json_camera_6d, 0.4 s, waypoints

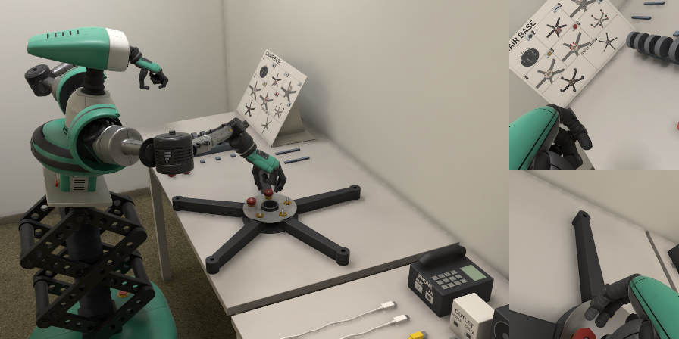R 43 53 1791, 3 88 47, 99 5 -16, 35, tips 15 22 124, 23 72 125, 6 72 125, -10 40 66, -21 39 60. L -402 -320 2309, 4 88 47, -99 9 -8, 21, tips 17 -22 107, 17 -72 108, 7 -44 75, -9 -40 66, -22 -39 60. Base. Camera 954, -3 -89 -46
{"right": {"position": [0.043, 0.053, 1.791], "rotation": [0.164, -0.466, 0.869, 0.986, 0.050, -0.159], "gripper": 0.035, "thumb": [0.015, 0.022, 0.124], "index": [0.023, 0.072, 0.125], "middle": [0.006, 0.072, 0.125], "ring": [-0.010, 0.040, 0.066], "little": [-0.021, 0.039, 0.060]}, "left": {"position": [-0.402, -0.320, 2.309], "rotation": [0.116, 0.466, -0.877, -0.992, 0.090, -0.084], "gripper": 0.021, "thumb": [0.017, -0.022, 0.107], "index": [0.017, -0.072, 0.108], "middle": [0.007, -0.044, 0.075], "ring": [-0.009, -0.040, 0.066], "little": [-0.022, -0.039, 0.060]}, "base": [0.000, 0.000, 0.000]}

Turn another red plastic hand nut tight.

{"right": {"position": [0.043, 0.053, 1.788], "rotation": [-0.595, -0.362, 0.718, 0.803, -0.305, 0.512], "gripper": 0.036, "thumb": [0.015, 0.021, 0.124], "index": [0.023, 0.072, 0.125], "middle": [0.006, 0.073, 0.125], "ring": [-0.010, 0.040, 0.065], "little": [-0.021, 0.039, 0.060]}, "left": {"position": [-0.402, -0.320, 2.309], "rotation": [0.119, 0.465, -0.877, -0.992, 0.086, -0.089], "gripper": 0.021, "thumb": [0.016, -0.022, 0.107], "index": [0.017, -0.071, 0.108], "middle": [0.007, -0.044, 0.074], "ring": [-0.010, -0.040, 0.065], "little": [-0.021, -0.039, 0.059]}, "base": [-0.001, 0.001, 0.001]}
